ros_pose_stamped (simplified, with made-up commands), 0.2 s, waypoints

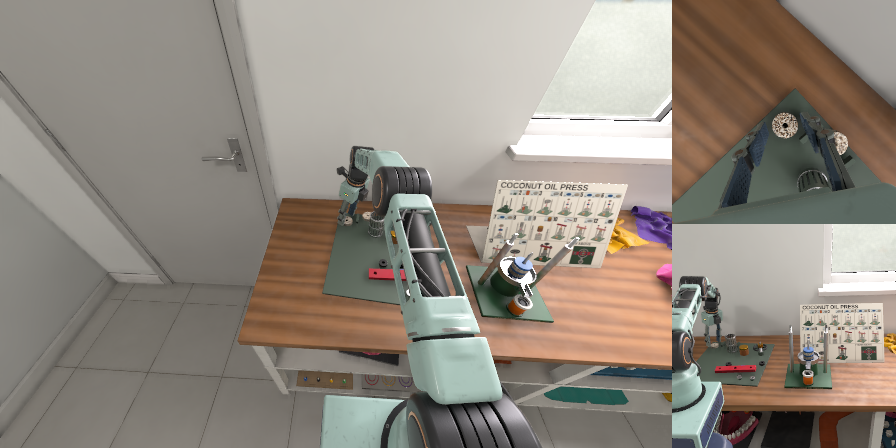R 736 138 45, 10 14 -98, 83 -56 0, 58. Base. Camera 1 140 737, 70 4 -71, 6 -100 0
pose: {position: {x: 0.7355, y: 0.1379, z: 0.0454}, orientation: {x: -0.881, y: -0.465, z: -0.079, w: 0.039}}
gripper: {position: 0.0582}
base: {forward: 0.0000, left: 0.0000, turn_left: 0.000}

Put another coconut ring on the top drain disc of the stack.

pose: {position: {x: 0.7356, y: 0.1369, z: 0.0344}, orientation: {x: -0.881, y: -0.465, z: -0.079, w: 0.039}}
base: {forward: -0.0001, left: -0.0001, turn_left: 0.000}
